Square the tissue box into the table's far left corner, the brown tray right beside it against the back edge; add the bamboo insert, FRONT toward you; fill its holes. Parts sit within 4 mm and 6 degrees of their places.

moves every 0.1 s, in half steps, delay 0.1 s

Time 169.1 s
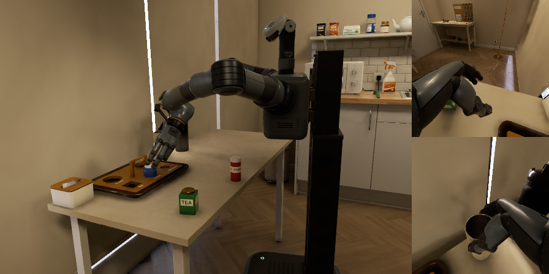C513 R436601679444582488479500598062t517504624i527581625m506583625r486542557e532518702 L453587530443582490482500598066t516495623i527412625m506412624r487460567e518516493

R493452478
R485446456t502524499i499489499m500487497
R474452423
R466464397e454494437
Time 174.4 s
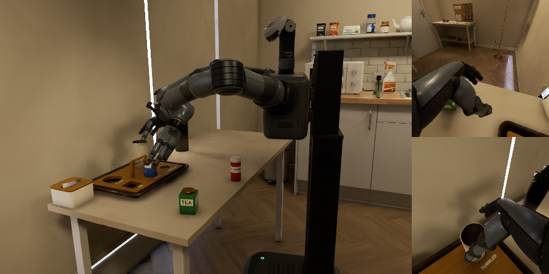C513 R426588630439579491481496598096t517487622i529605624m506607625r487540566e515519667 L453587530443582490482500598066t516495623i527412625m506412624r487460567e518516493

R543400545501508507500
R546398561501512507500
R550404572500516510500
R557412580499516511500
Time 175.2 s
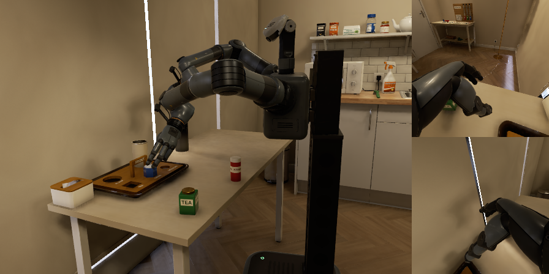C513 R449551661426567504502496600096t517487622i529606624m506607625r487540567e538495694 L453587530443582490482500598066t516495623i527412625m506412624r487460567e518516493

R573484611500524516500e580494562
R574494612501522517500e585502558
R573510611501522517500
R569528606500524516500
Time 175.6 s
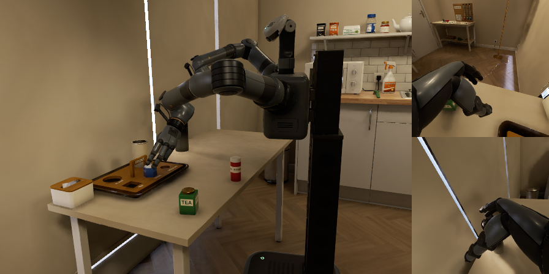C513 R464548686420557517518497598096t517487622i529606624m506607625r487540567e555494708 L453587530443582490482500598066t516495623i527412625m506412624r487460567e518516493

R557560587500520513500
R540590563500514510500
R522598534501508504500
R510586515e468518498
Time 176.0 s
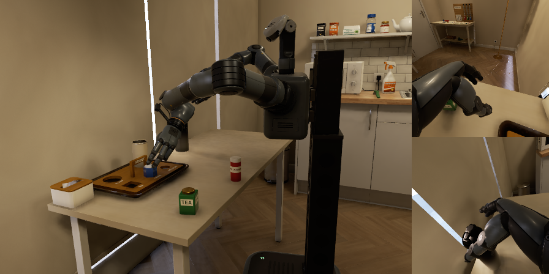C513 R475562703417550526530500595096t517487622i529606623m506607625r487540567e566501716 L453587530443582490482500598066t516495623i527412625m506412624r487460567e518516493

R504562505500502500500
R501540502
R503520500
R501508502
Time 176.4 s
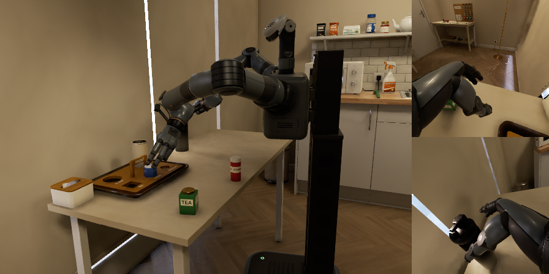C513 R475574704418550527531500595096t517487622i529606623m506607625r487540567e560504716 L453587530443582490482500598066t516495623i527412625m506412624r487460567e518516493

R500500500
hold
hold
hold
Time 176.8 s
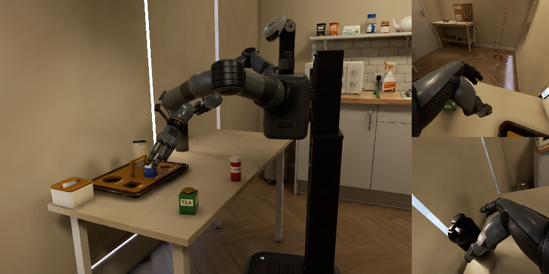C513 R475575704418550527531500595096t517487622i529606623m506607625r487540567e560505716 L453587530443582490482500598066t516495623i527412625m506412624r487460567e518516493

R490508503
R478520507
R466530509
R459536512
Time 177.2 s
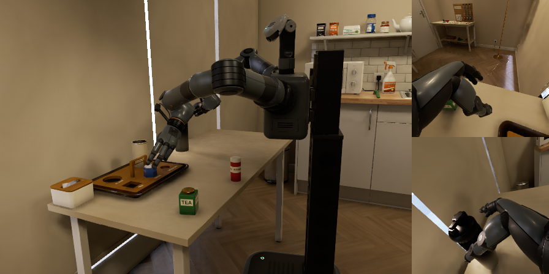C513 R472577705418550527531500595096t517487622i529606623m506607625r487540567e557506715 L453587530443582490482500598066t516495623i527412625m506412624r487460567e518516493

R457538514
R460536514
R468530511
R476522509
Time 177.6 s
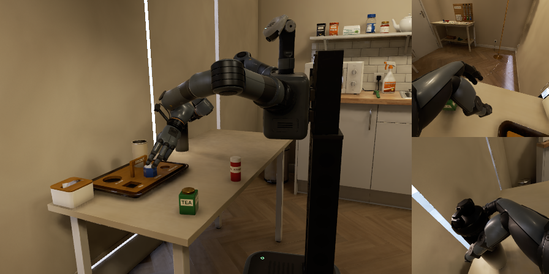C513 R463585708418550527531500595096t517487622i529606623m506607625r487540567e549510713 L453587530443582490482500598066t516495623i527412625m506412624r487460567e518516493

R487512506
hold
hold
hold
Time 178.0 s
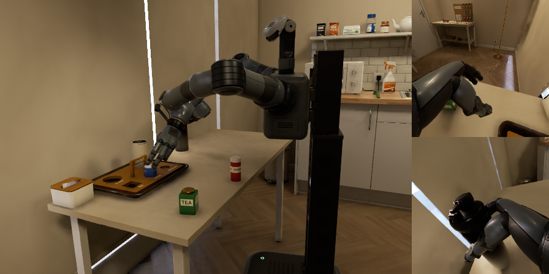C513 R461588709418550527531500595096t517487622i529606623m506607625r487540566e547512712 L453587530443582490482500598066t516495623i527412625m506412624r487460567e518516493

hold
Rt500505501i500495501m500494499
Rt500511502i499490502m500489500
Rt500511501i499488501m500488500
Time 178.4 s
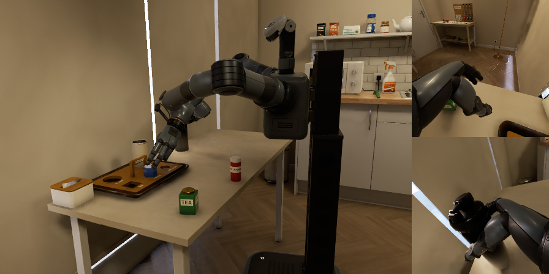C513 R461588709418550527531500595096t517490623i529602624m506603624r487540566e547512712 L453587530443582490482500598066t516495623i527412625m506412624r487460567e518516493

Rt500512500i499488500m500488500
Rt500511500i499490499m500488500
Rt500504500i500500499m500498500
Rt500514501i500496501m500494500r500500499
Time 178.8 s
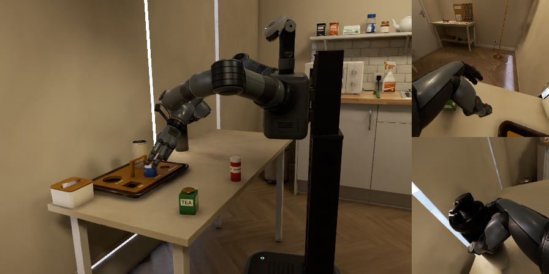C513 R461588709418550527531500595072t517502623i527590625m506591625r487540566e547512712 L453587530443582490482500598066t516495623i527412625m506412624r487460567e518516493

Rt501527499i499490501m500489499r500500497
Rt502533497i499485500m500485498
Ri499485500m500484498r500500497
Rt502533496i499483499m500482497r500500497
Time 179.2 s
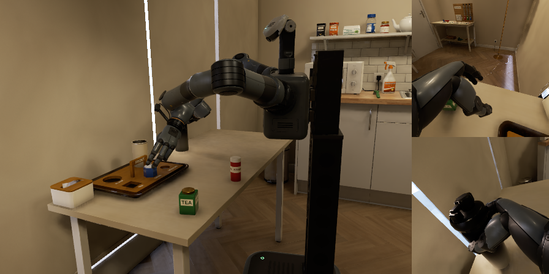C513 R460588709418550527531500595070t517504624i527590625m506591625r487540563e547512712 L453587530443582490482500598066t516495623i527412625m506412624r487460567e518516493

Rr500500497
Rr500500497
hold
Rt503533496i499484500m500483498r500501497
